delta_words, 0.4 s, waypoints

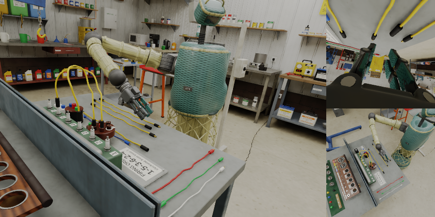R -47 375 946, 70 60 -39, 52 -5 85, 34. Base. Camera 467, 4 34 94, 99 -11 0

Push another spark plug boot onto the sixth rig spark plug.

R right 11 down 38 away 27 tipnear 3 cw 11 B500500500
